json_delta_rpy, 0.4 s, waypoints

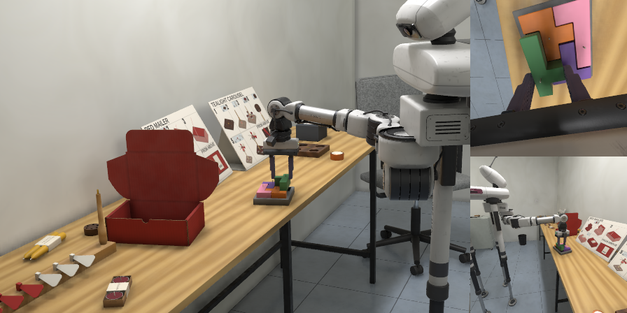R 515 -576 75, 1 1 -100, 98 -18 0, 46. Base. Camera 562 1375 639, 5 -97 -25, -100 -4 -5

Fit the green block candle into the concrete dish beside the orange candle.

{"arm": {"position": {"x": -0.2, "y": 0.1, "z": -19.9}, "rotation": {"roll": 0.1, "pitch": 0.0, "yaw": -0.3}, "grip": 0.37}, "base": {"forward": 0.0, "left": -0.1, "turn_left": 0.0}}
